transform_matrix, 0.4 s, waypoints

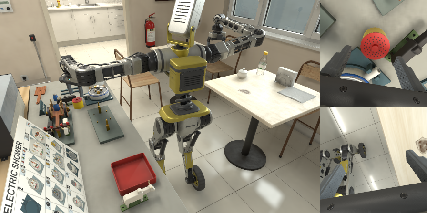R 287 -404 241, 0 0 -100, 0 -100 0, 110. L 231 593 93, 0 0 -100, 71 70 0, 78. Base. Camera -966 478 697, 79 -28 -54, -34 -94 -1
right matrix: 1.000 0.000 0.000 0.287 0.000 -1.000 0.000 -0.404 0.000 0.000 -1.000 0.241; gripper: 0.110
left matrix: -0.701 0.713 0.000 0.231 0.713 0.701 0.001 0.593 0.001 0.001 -1.000 0.093; gripper: 0.078
base: 0.000 0.000 0.000

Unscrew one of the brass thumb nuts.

right matrix: 1.000 0.001 0.000 0.287 0.001 -1.000 0.000 -0.404 0.000 0.000 -1.000 0.241
left matrix: -0.009 1.000 0.004 0.242 1.000 0.009 0.001 0.556 0.001 0.004 -1.000 0.117; gripper: 0.028
